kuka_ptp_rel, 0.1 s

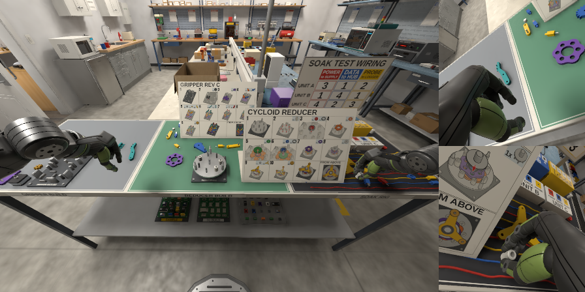R joints 89 89 -98 95 70 -49 32, 459 -549 940, 0 -1 -100, 95 -31 0, 7, tips 16 35 124, 24 57 125, 6 58 125, -9 41 57, -21 40 52. L joints 88 82 -78 126 66 -75 53, 433 344 1032, 1 0 -100, -99 -13 -1, 12, tips 15 -28 125, 15 -66 126, 6 -44 74, -10 -40 66, -21 -39 60. Torso joints 423. Base. Head 0 41. Camera 106 -1 1400, 75 0 -66, 0 -100 0

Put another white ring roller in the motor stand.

R: PTP_REL {A1 0.64, A2 1.66, A3 1.17, A4 1.80, A5 3.13, A6 -0.78, A7 -5.38}
R: GRIP(0.0)
L: GRIP(11.3)
